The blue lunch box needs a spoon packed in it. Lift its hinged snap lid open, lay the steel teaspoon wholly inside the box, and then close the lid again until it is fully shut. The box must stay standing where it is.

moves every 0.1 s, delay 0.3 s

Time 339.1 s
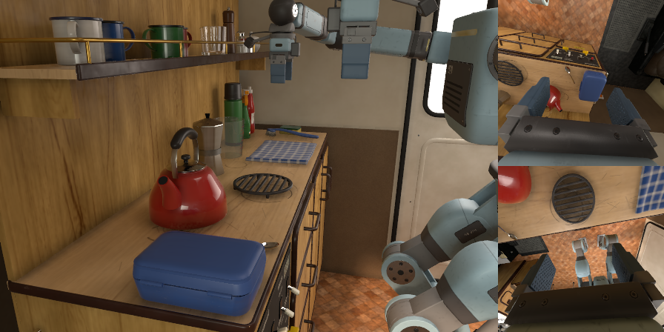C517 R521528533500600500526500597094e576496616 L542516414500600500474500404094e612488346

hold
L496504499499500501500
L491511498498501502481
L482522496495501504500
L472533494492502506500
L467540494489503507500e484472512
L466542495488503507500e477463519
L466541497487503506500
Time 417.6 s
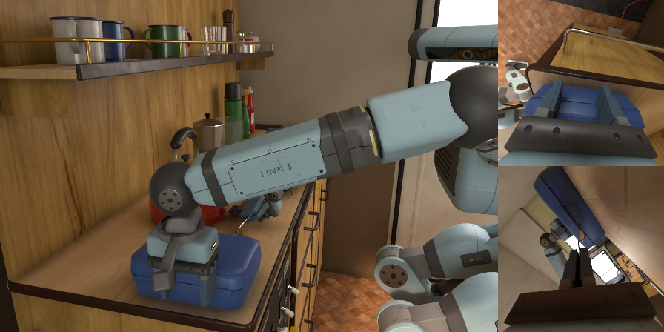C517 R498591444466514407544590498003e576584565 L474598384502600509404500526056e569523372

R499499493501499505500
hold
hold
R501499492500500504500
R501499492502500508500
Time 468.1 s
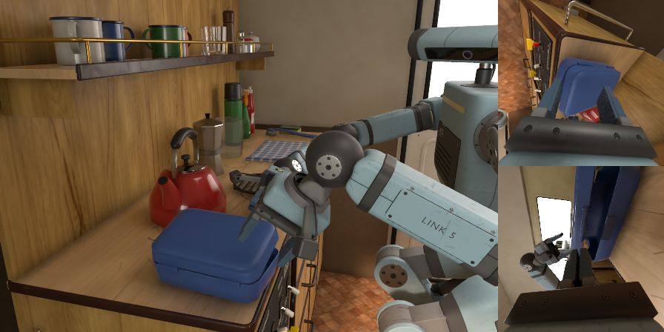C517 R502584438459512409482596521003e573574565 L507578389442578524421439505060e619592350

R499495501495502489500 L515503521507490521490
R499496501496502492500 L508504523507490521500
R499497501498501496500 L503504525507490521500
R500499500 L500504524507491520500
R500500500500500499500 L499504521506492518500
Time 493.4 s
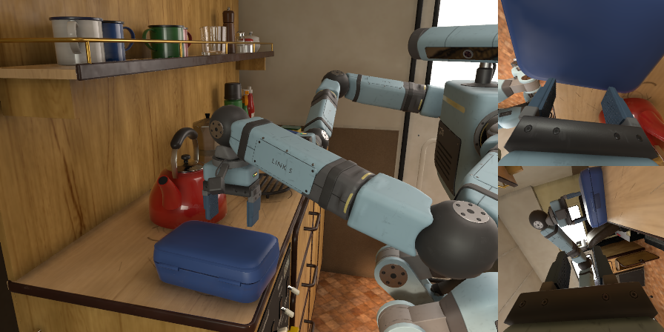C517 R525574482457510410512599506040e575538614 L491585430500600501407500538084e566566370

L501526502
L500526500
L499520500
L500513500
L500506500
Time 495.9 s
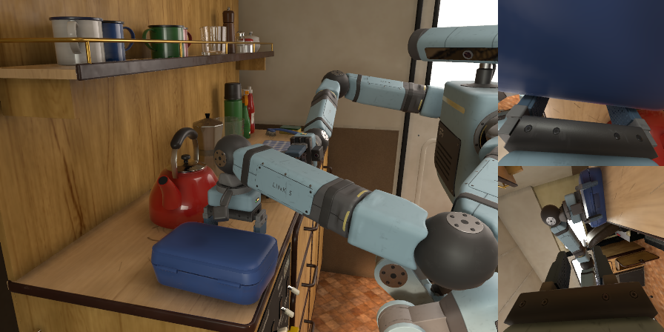C517 R525574482457510410512599506040e575538614 L490600431500600501407500536094e567570369

L493500493500497500500
L493500493500497500500
L493501492500497500500
L493501492500498500500
L494500494500498500500
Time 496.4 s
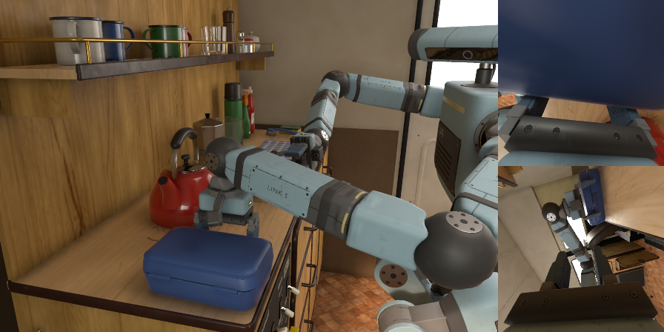C517 R525574482457510410512599506040e575538614 L486600427500600501405500531094e567570369

L496500496
hold
L499500500
hold
hold
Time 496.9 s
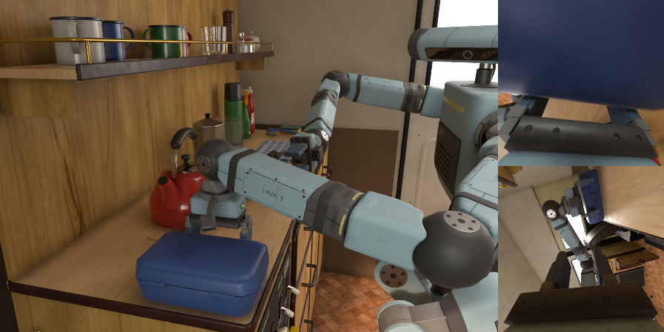C517 R525574482457510410512599506040e575538614 L484600424500600501404500527094e567570370

L501500503
L502499506
L505498511
L508495515
L513486515
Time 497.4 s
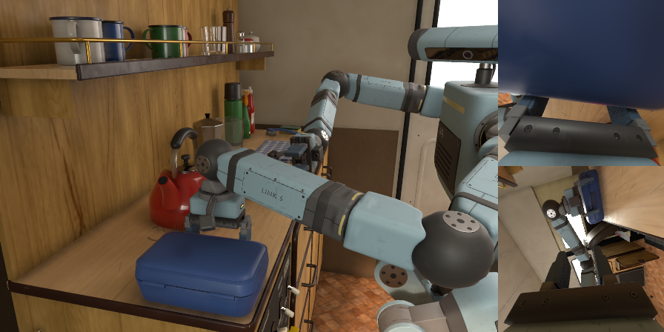C517 R525574482457510410512599506040e575538614 L484600425500600501404500527094e566570370

L518477514e501490497
L521471513
L522469511
L521470510
L519473508
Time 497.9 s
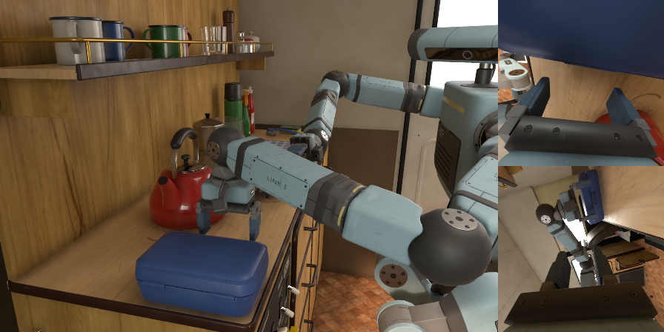C517 R525574482457510410512599506040e575538614 L490592432500600501404500527094e566567370

L514480506
L509488503
L504495502500500500500
hold
hold
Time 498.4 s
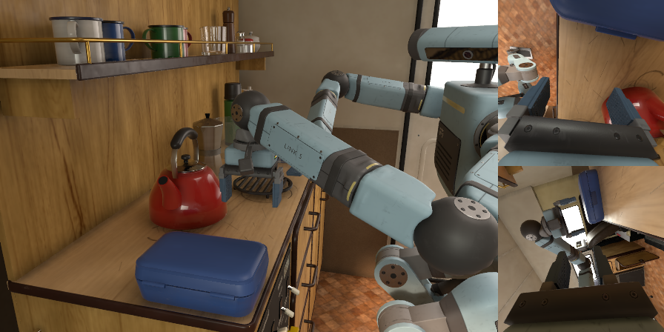C517 R525574482457510410512599506040e575538614 L500578437500600501404500527094e567564369

hold
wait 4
L500499500
hold
hold
hold
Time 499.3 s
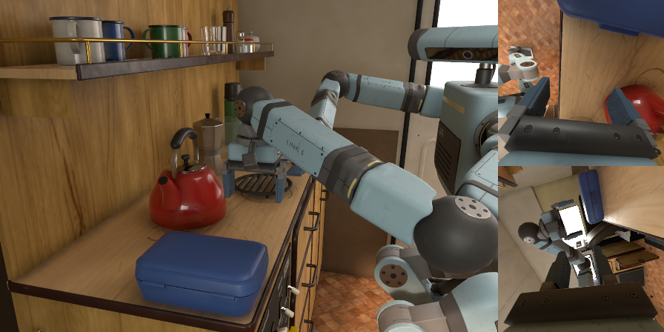C517 R525574482457510410512599506040e575538614 L501577437500600501404500527094e567564369

hold
hold
hold
hold
hold
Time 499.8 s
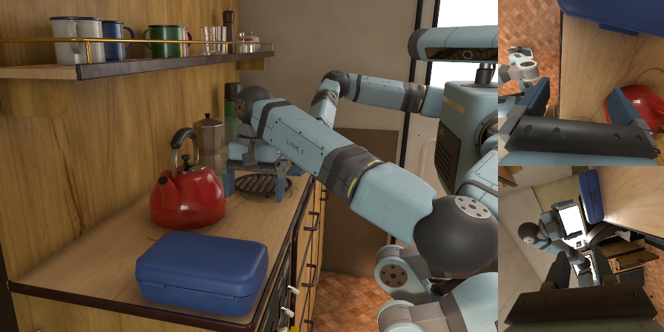C517 R525574482457510410512599506040e575538614 L501577437500600501404500527094e567564369

hold
hold
hold
hold
hold
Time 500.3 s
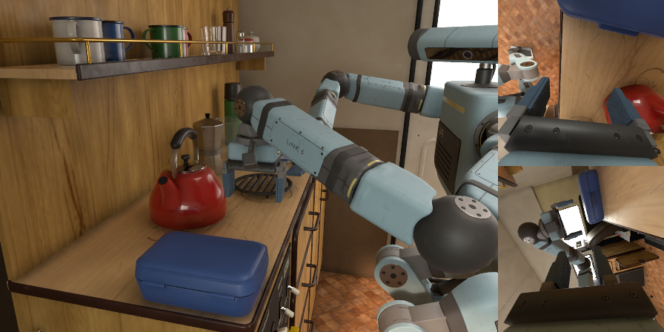C517 R525574482457510410512599506040e575538614 L501577437500600501404500527094e567564369

done
